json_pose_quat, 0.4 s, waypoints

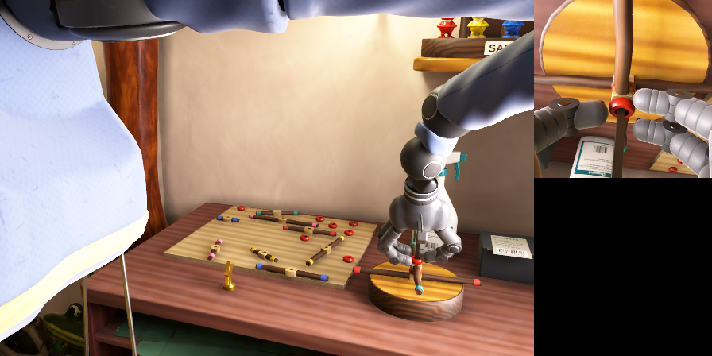R 646 -463 91, 42 5 -91, -16 99 -2, 21, tips 0 -25 159, 15 18 160, -15 20 161. Base. Camera -331 -591 524, 87 42 -27, 43 -90 0
{"arm": {"position": [0.646, -0.463, 0.091], "rotation": [0.216, -0.082, 0.973, 0.006], "gripper": 0.021, "thumb": [0.000, -0.025, 0.159], "index": [0.015, 0.018, 0.160], "middle": [-0.015, 0.020, 0.161]}, "base": [0.000, 0.000, 0.000]}

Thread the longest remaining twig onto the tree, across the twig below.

{"arm": {"position": [0.630, -0.459, 0.103], "rotation": [0.220, -0.065, 0.973, 0.002], "gripper": 0.031, "thumb": [0.000, -0.028, 0.158], "index": [0.015, 0.026, 0.159], "middle": [-0.015, 0.026, 0.160]}}
